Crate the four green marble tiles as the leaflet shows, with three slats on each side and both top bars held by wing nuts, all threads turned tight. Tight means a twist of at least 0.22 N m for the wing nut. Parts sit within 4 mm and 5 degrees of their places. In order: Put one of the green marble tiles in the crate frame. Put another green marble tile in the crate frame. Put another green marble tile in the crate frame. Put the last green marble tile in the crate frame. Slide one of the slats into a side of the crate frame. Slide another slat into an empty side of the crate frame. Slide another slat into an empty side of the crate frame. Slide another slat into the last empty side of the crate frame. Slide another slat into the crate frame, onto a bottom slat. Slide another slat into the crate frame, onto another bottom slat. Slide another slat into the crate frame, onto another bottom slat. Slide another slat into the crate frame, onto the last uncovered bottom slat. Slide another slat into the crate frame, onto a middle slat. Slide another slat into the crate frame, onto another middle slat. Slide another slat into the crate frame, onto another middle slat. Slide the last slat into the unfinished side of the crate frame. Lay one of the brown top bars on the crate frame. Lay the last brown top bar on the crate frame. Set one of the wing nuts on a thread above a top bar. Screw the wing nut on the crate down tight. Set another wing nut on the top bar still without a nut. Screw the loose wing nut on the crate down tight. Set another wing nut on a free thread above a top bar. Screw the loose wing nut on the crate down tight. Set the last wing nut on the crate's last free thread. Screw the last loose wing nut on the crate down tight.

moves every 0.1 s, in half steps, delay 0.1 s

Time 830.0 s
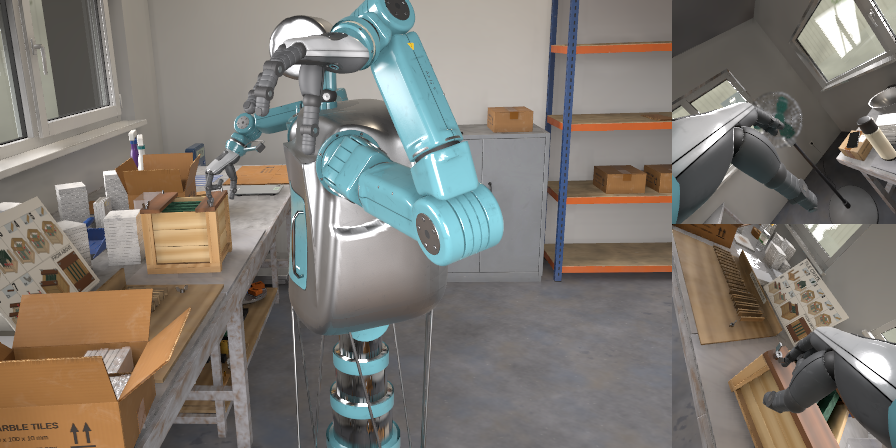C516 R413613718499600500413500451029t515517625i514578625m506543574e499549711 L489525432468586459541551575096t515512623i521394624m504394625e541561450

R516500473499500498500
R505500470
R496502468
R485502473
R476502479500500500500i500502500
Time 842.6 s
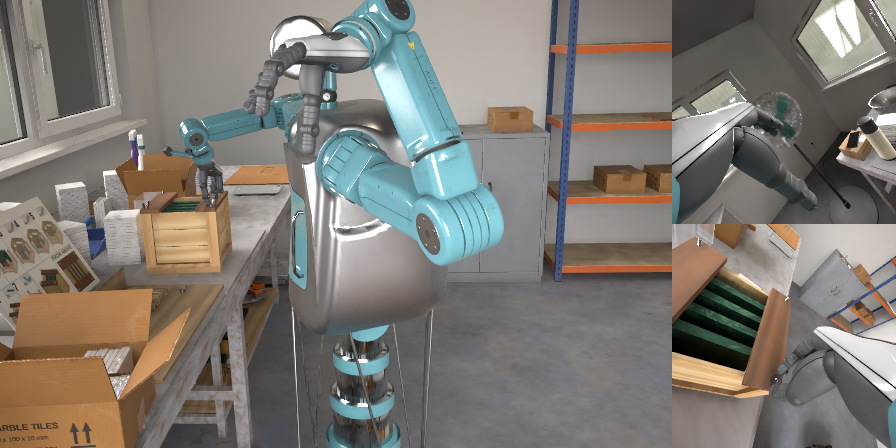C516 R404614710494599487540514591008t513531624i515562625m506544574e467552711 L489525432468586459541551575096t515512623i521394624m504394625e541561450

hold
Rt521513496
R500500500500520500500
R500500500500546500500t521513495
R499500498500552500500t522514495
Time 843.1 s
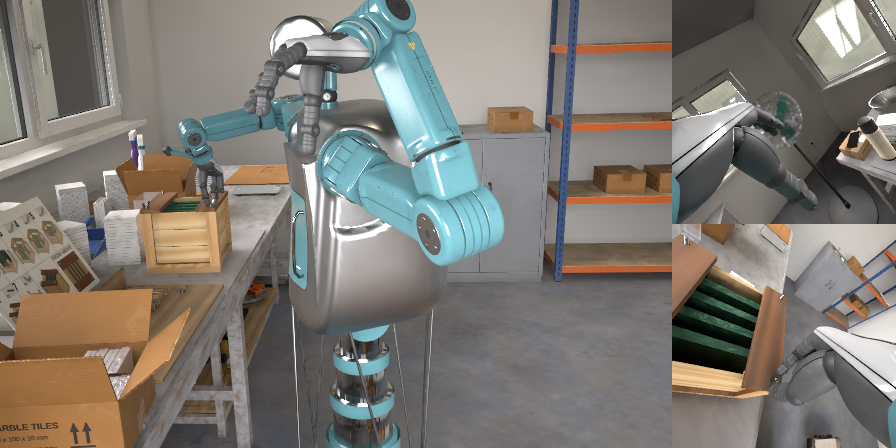C516 R405614710492599488551514585008t513530625i515562626m506544574e465553710 L489525432468586459541551575096t515512623i521394624m504394625e541561450

R499500498499532498500i499494498
R500500500
Rt523514495
R500500500498506501500
Rt523515494
Ri498493498
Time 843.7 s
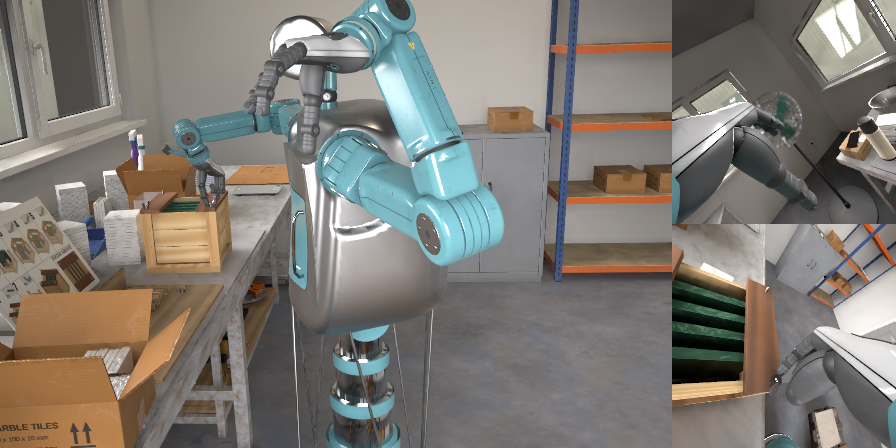C516 R404614710491599489561514578008t512531624i516562626m506544574e463554710 L489525432468586459541551575096t515512623i521394624m504394625e541561450

R500500500499512498500
R500500500499544498500t523515494
R502500499498574501500
R501500498498560501500t524516494
R501500498499530498500t524516494
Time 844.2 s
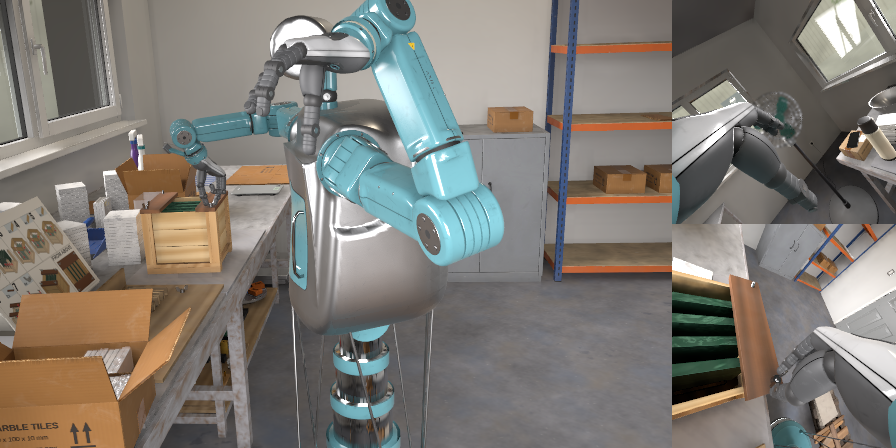C516 R404614710488599492581514557007t511531624i516562626m506544574e460557709 L489525432468586459541551575096t515512623i521394624m504394625e541561450

hold
Rt525517494i498493498
Rt526517494
R500500500498480501500t527514494i498495498
R500500500498436501500i497496498
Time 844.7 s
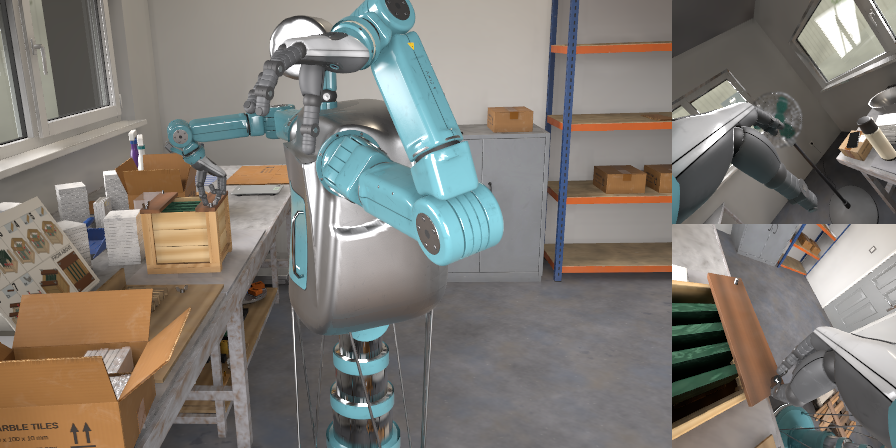C516 R404614710488599493583513554007t510531624i516562626m506544574e460557709 L489525432468586459541551575096t515512623i521394624m504394625e541561450

R500488500498426499500t526514494
R498468501499456498500i498496498
R496454493500478500500t503505499i500497499
R494452483502476501500t495506498i501493498m500500499
R495472466503460497500t488503500i501492498m500500497
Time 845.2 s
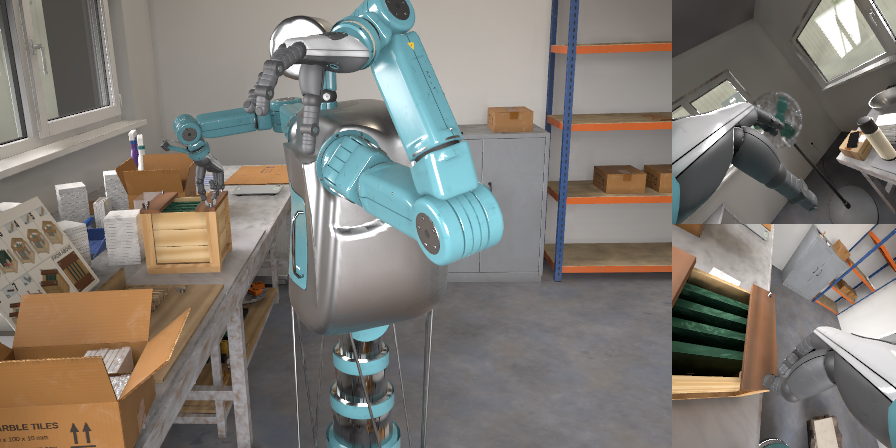C516 R404608708493599489552514585000t527538622i516561624m506544574e465553710 L489525432468586459541551575096t515512623i521394624m504394625e541561450

R494486454503450497500t493504499i501493498m500500497
R492494444504444499500t496494502i499505502m500500502
R493496440504442499500t498497501i499503501m500499502
R492496438504442499500t498494502i499505502m500500502
R492496438504442499500
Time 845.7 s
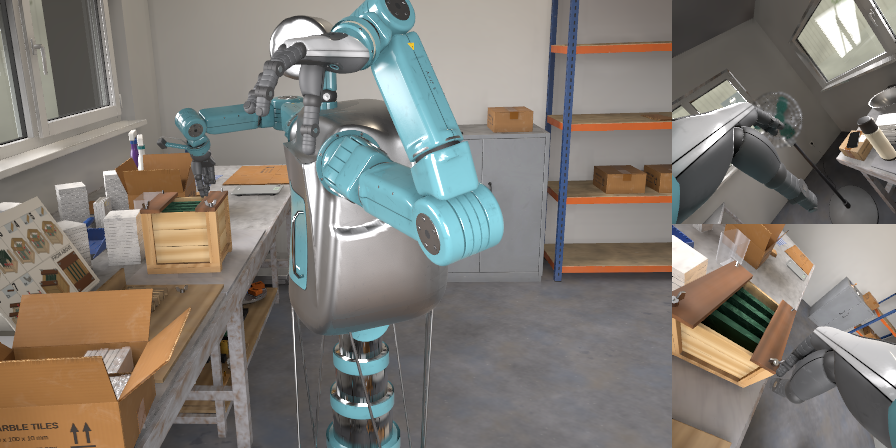C516 R403605696499600491508509599000t516536623i516559624m506543574e465552710 L489526432468586459541551575096t515512623i521394624m504394625e541561450

R493498440504440501500t500497501
R493498440504440501500
R493496440504442501500
R493496440502442501500
R493498440503440503500
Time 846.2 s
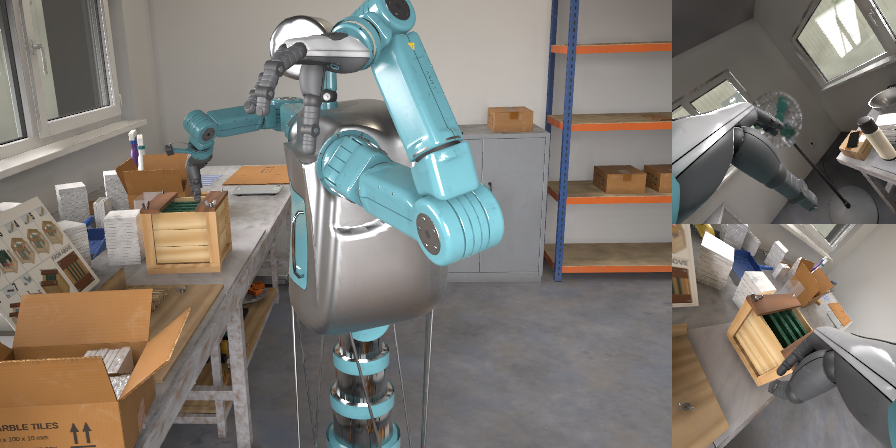C516 R401604680502600496456505590005t515533625i515561626m506544574e464553710 L489525432468586459541551575096t515512623i521394624m504394625e541561450

R495498439503440503500
R495498439503442503500
R493496440501442504500
R493496440501442502500
R493496440501442502500
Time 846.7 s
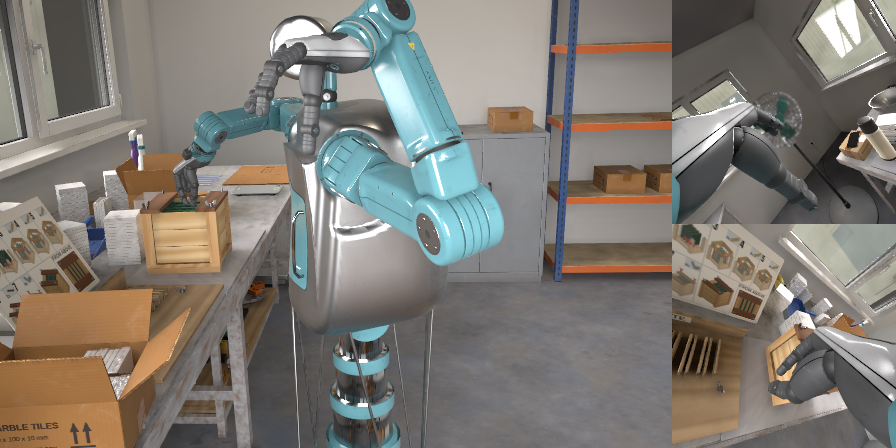C516 R399603664501600500416501554005t515533625i515561626m506544574e464553710 L489526432468586459541551575096t515512623i521394624m504394625e541561450

R495498439501440502500
R493498440498440501500
R493498442498440499500
R493496442500442500500
R493496440500442500500
